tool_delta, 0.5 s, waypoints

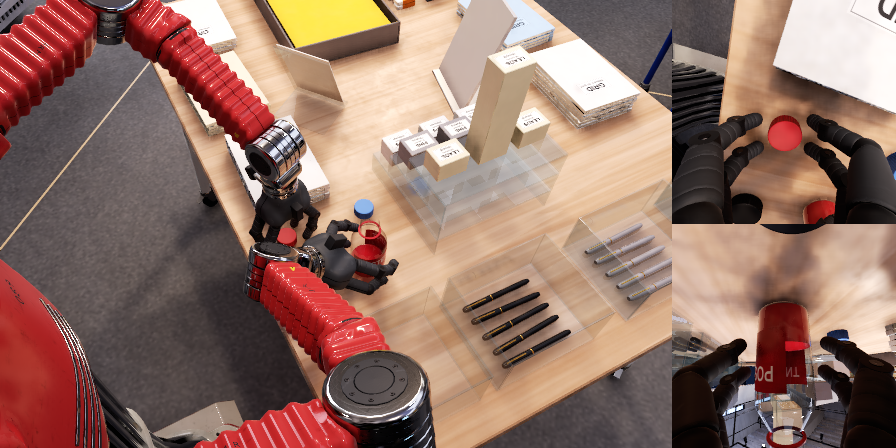R 52 834 548, 62 59 52, -64 0 77, 81, tips 18 -49 147, 18 48 147, -18 48 147, -18 -48 147. L -95 879 614, 0 100 1, 74 0 67, 48, tips 18 32 146, 18 -32 147, -18 -32 147, -18 32 146. Camera 1695, 0 81 59, 100 0 0

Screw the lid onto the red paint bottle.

R501500500500500500482t500511500i500490500m500490500r500510500 L500500500500500500490t500495500i500505500m500505500r500495500
